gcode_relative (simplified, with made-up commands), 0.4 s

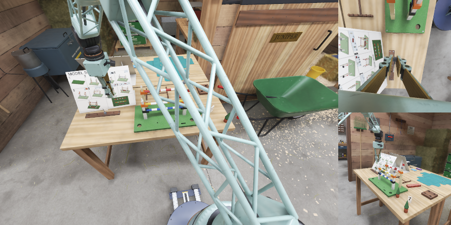R 687 609 210, 1 2 -100, -100 -6 -1, 13. Base. Camera 58 213 754, 66 2 -75, 4 -100 0

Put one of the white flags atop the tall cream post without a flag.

G91 G1 X25.8 Y-98.7 Z44.4 A0.2 B0.0 C4.0 S7.4
